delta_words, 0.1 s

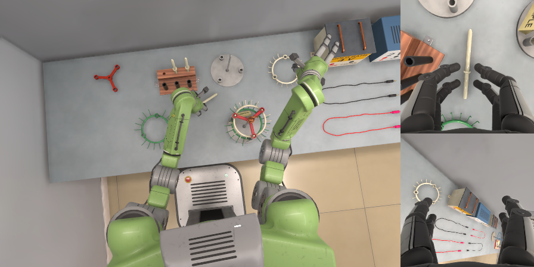R 376 948 371, 34 62 71, 53 -75 40, 126, tips 18 -74 147, 18 74 147, -18 74 147, -18 -74 147. L -36 1274 276, 19 97 16, 59 1 -80, 25, tips 18 20 147, 18 -21 147, -18 -21 146, -18 21 147. Base. Camera 1345, -2 99 11, 100 2 0

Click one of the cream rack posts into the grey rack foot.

Ri500500500m500500500r500500500 L right 14 down 2 away 10 tipnear 5 cw 2 tipleft 7 open 1i500500500m500500500r500500501 B500500500
